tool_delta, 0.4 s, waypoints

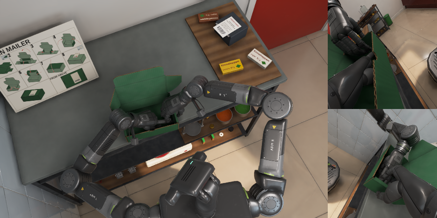R -8 1280 543, 0 100 0, -96 0 -27, 26, tips 15 26 125, 21 67 125, 4 67 125, -12 68 122, -27 70 110. L -110 1350 514, 4 100 2, -92 5 -39, 0, tips 32 -86 86, 31 -144 96, 6 -40 63, -10 -38 59, -22 -37 54. Base. Camera 2191, -4 91 41, 100 4 0

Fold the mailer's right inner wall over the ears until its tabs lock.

R500500500500500500499t500500499i500500500m500500500r500500500l500500500 L501499500499500500502t500513507i485506506m500497505r500500500l500499501 B500500500
